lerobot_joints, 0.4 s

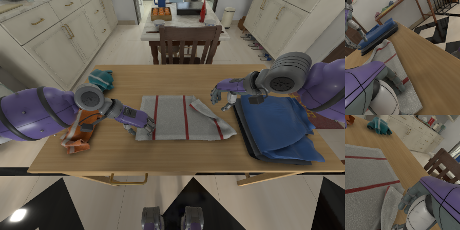R joints 104 68 -81 121 67 -52 22, 491 -185 853, 0 -1 -100, 81 59 0, 30, tips 15 24 124, 21 69 125, 4 69 125, -12 67 122. L joints 84 60 -70 116 92 -56 -45, 407 127 777, 1 -1 -100, 0 100 -1, 47, tips 15 -16 124, 20 -78 125, 4 -78 126, -13 -78 122. Torso joints 345. Base. Head 0 54. Camera 182 0 1215, 58 0 -81, 0 -100 0
{"right_j1.pos": 104.4, "right_j2.pos": 67.7, "right_j3.pos": -81.1, "right_j4.pos": 121.0, "right_j5.pos": 67.4, "right_j6.pos": -52.1, "right_j7.pos": 21.6, "right_grip.pos": 31, "right_thumb_x.pos": 15.5, "right_thumb_y.pos": 24.1, "right_thumb_z.pos": 124.4, "right_index_x.pos": 21.1, "right_index_y.pos": 68.6, "right_index_z.pos": 125.2, "right_middle_x.pos": 4.1, "right_middle_y.pos": 69.0, "right_middle_z.pos": 125.3, "right_ring_x.pos": -12.3, "right_ring_y.pos": 67.5, "right_ring_z.pos": 121.9, "left_j1.pos": 84.2, "left_j2.pos": 59.5, "left_j3.pos": -70.4, "left_j4.pos": 115.8, "left_j5.pos": 92.2, "left_j6.pos": -56.3, "left_j7.pos": -44.6, "left_grip.pos": 49, "left_thumb_x.pos": 15.3, "left_thumb_y.pos": -16.0, "left_thumb_z.pos": 124.5, "left_index_x.pos": 20.3, "left_index_y.pos": -77.7, "left_index_z.pos": 125.0, "left_middle_x.pos": 3.7, "left_middle_y.pos": -78.2, "left_middle_z.pos": 125.6, "left_ring_x.pos": -12.5, "left_ring_y.pos": -77.8, "left_ring_z.pos": 121.6, "t1.pos": 345.4, "forward.pos": 0.0, "left.pos": 0.0, "turn_left.pos": 0.0, "pan.pos": 0.0, "tilt.pos": 54.5}

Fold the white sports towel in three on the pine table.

{"right_j1.pos": 102.7, "right_j2.pos": 54.4, "right_j3.pos": -81.2, "right_j4.pos": 112.0, "right_j5.pos": 58.8, "right_j6.pos": -55.0, "right_j7.pos": 31.2, "right_grip.pos": 18, "right_thumb_x.pos": 14.5, "right_thumb_y.pos": 30.6, "right_thumb_z.pos": 124.4, "right_index_x.pos": 21.1, "right_index_y.pos": 62.3, "right_index_z.pos": 125.2, "right_middle_x.pos": 4.1, "right_middle_y.pos": 60.9, "right_middle_z.pos": 125.3, "right_ring_x.pos": -12.3, "right_ring_y.pos": 60.3, "right_ring_z.pos": 121.9, "left_j1.pos": 84.1, "left_j2.pos": 59.4, "left_j3.pos": -70.6, "left_j4.pos": 115.7, "left_j5.pos": 91.9, "left_j6.pos": -56.4, "left_j7.pos": -44.5, "left_grip.pos": 49, "left_thumb_x.pos": 15.0, "left_thumb_y.pos": -16.1, "left_thumb_z.pos": 124.5, "left_index_x.pos": 21.3, "left_index_y.pos": -77.7, "left_index_z.pos": 126.0, "left_middle_x.pos": 3.8, "left_middle_y.pos": -77.2, "left_middle_z.pos": 125.6, "left_ring_x.pos": -12.4, "left_ring_y.pos": -77.2, "left_ring_z.pos": 121.7, "t1.pos": 345.3, "forward.pos": 0.0, "left.pos": -0.1, "turn_left.pos": 0.0, "pan.pos": 0.0, "tilt.pos": 54.5}
